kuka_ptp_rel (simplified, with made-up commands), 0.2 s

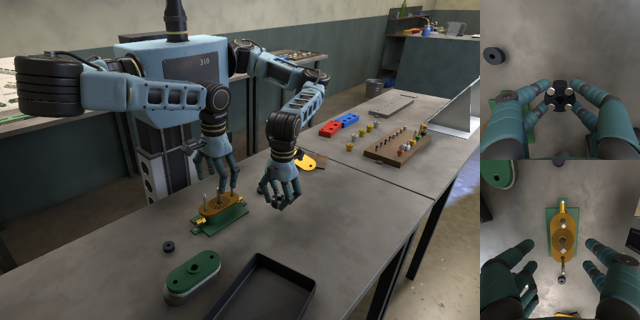R joints 108 42 -110 132 -85 76 89, 329 -107 139, 0 -1 -100, -100 2 0, 70, tips 19 -43 131, 19 43 131, -19 43 131, -19 -43 131. L joints 75 20 -88 94 -105 88 73, 442 21 63, 0 0 -100, 100 -2 0, 26, tips 19 21 130, 19 -22 130, -19 -23 131, -19 22 131. Torso joints 735. Base. Camera 834 -503 554, -63 60 -49, 70 72 -2

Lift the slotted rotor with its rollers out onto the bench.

R: PTP_REL {A1 -0.16, A2 -0.45, A3 0.12, A4 0.14, A5 -0.13, A6 -0.05, A7 0.63}
R: GRIP(70.4)
L: PTP_REL {A1 -1.95, A2 -0.55, A3 -1.49, A4 -1.85, A5 -1.89, A6 -2.36, A7 -0.67}
L: GRIP(12.0)
